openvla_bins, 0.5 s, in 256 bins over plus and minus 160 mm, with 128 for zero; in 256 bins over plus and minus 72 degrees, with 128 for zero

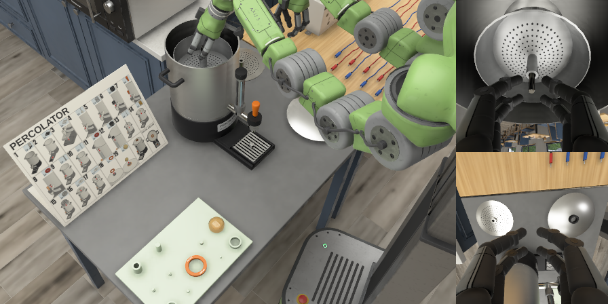R 200 -398 1523, -1 60 80, 71 57 -41, 15, tips 19 -16 146, 18 16 147, -18 15 147, -18 -15 146. L -88 -307 1388, -40 47 78, -20 79 -58, 30, tips 18 23 146, 18 -23 147, -18 -23 147, -18 23 146. Base. Camera 1256, 1 -59 -81

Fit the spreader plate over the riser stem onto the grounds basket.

99 131 164 124 143 156 80 128 122 128 128 134 128 128 135 128 128 122 128 121 123 86 128 128 128 61 128 128 128 128 128 128 128 128 128 128 128 128 128 128 128
